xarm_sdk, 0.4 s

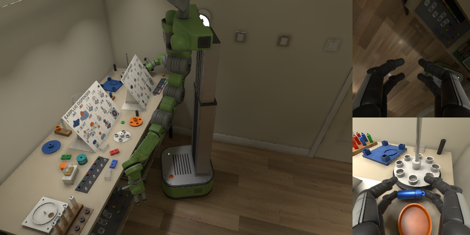R 365 -627 44, 88 3 -47, 3 -100 0, 55, tips 18 -36 146, 18 35 147, -18 38 147, -18 -38 147. L 346 663 32, 0 1 -100, 34 -94 -1, 28, tips 18 22 147, 18 -22 146, -18 -22 146, -18 22 146. Base. Camera 210 1373 1150, -7 -76 -64, -99 10 -1
right.set_servo_cartesian([364.9, -627.1, 44.3, 180.0, -61.9, 1.7])
right.set_gripper_position(368)
right.move_thumb(18.4, -35.5, 146.4)
right.move_index(18.4, 35.0, 146.8)
right.move_middle(-18.4, 37.5, 146.7)
right.move_ring(-18.4, -37.7, 147.0)
left.set_servo_cartesian([346.0, 663.3, 31.5, -179.6, 0.1, 19.6])
left.set_gripper_position(189)
left.move_thumb(18.4, 22.0, 146.5)
left.move_index(18.4, -22.1, 146.4)
left.move_middle(-18.4, -22.1, 146.4)
left.move_ring(-18.4, 22.1, 146.5)
base.move(0.0, 0.0, 0.0)

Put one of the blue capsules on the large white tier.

right.set_servo_cartesian([364.7, -627.1, 73.1, 180.0, -62.0, 1.8])
right.set_gripper_position(371)
right.move_thumb(18.4, -35.1, 146.9)
right.move_index(18.4, 35.4, 146.8)
right.move_middle(-18.4, 30.7, 145.6)
right.move_ring(-18.4, -30.3, 145.7)
left.set_servo_cartesian([346.0, 663.5, 31.3, -179.7, 0.1, 19.6])
left.set_gripper_position(191)
left.move_thumb(18.4, 22.1, 146.6)
left.move_index(18.4, -22.4, 146.5)
left.move_middle(-18.4, -22.4, 146.5)
left.move_ring(-18.4, 22.4, 146.5)
base.move(0.0, 0.1, 0.0)
